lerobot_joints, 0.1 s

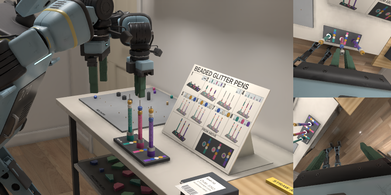R joints 143 57 -85 110 -67 109 -122, 424 -288 1134, 0 0 -100, 0 -100 0, 110. L joints 130 12 -92 86 103 -91 109, 501 3 1019, 1 0 -100, 58 -82 0, 16. Torso joints 406. Base. Camera 688 -1443 1454, -11 95 -30, 99 11 0
{"right_j1.pos": 142.5, "right_j2.pos": 57.3, "right_j3.pos": -85.5, "right_j4.pos": 110.3, "right_j5.pos": -66.8, "right_j6.pos": 108.9, "right_j7.pos": -122.5, "right_grip.pos": 100, "left_j1.pos": 129.8, "left_j2.pos": 11.8, "left_j3.pos": -92.2, "left_j4.pos": 85.8, "left_j5.pos": 102.5, "left_j6.pos": -91.3, "left_j7.pos": 109.1, "left_grip.pos": 14, "t1.pos": 406.2, "forward.pos": 0.0, "left.pos": 0.0, "turn_left.pos": 0.0}

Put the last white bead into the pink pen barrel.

{"right_j1.pos": 142.6, "right_j2.pos": 57.3, "right_j3.pos": -85.5, "right_j4.pos": 110.3, "right_j5.pos": -66.8, "right_j6.pos": 109.0, "right_j7.pos": -122.5, "right_grip.pos": 100, "left_j1.pos": 128.5, "left_j2.pos": 11.9, "left_j3.pos": -92.8, "left_j4.pos": 86.5, "left_j5.pos": 101.4, "left_j6.pos": -90.2, "left_j7.pos": 109.5, "left_grip.pos": 11, "t1.pos": 406.2, "forward.pos": 0.0, "left.pos": 0.0, "turn_left.pos": 0.0}
